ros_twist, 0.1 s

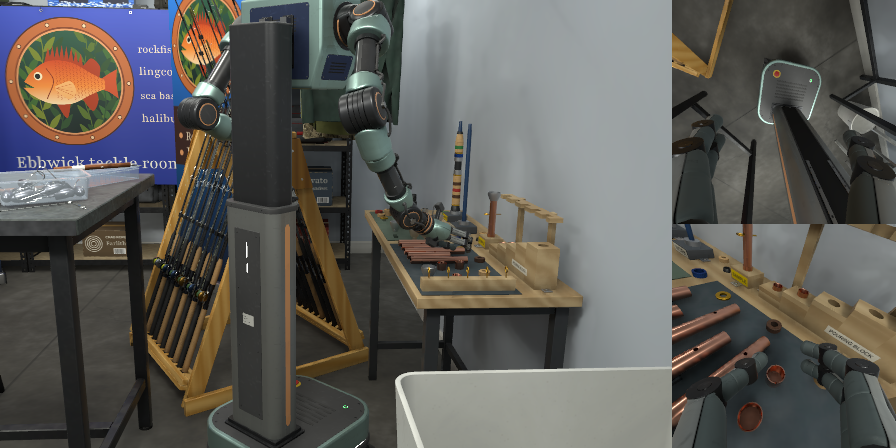R 233 -453 68, 82 -27 -50, -14 -95 28, 36, tips 0 -27 145, 12 26 147, -12 26 147. L 145 191 115, -10 -20 -97, 15 -97 19, 126, tips 0 75 145, 12 -74 147, -12 -74 147. Base. Camera -1236 -1199 496, 75 62 -22, 64 -77 1

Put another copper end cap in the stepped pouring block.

right_twist: {linear: {x: 0.001, y: 0.004, z: -0.009}, angular: {x: -0.08, y: 0.05, z: 0.05}}
right_gripper: {position: 0.036}
right_thumb: {thumb_x: 0.000, thumb_y: 0.000, thumb_z: 0.000}
right_index: {index_x: 0.000, index_y: 0.000, index_z: 0.000}
right_middle: {middle_x: 0.000, middle_y: 0.000, middle_z: 0.000}
left_twist: {linear: {x: 0.000, y: 0.000, z: 0.000}, angular: {x: 0.00, y: 0.00, z: 0.00}}
left_gripper: {position: 0.126}
left_thumb: {thumb_x: 0.000, thumb_y: 0.000, thumb_z: 0.000}
left_index: {index_x: 0.000, index_y: 0.000, index_z: 0.000}
left_middle: {middle_x: 0.000, middle_y: 0.000, middle_z: 0.000}
cmd_vel: {linear: {x: 0.000, y: 0.000}, angular: {z: 0.00}}
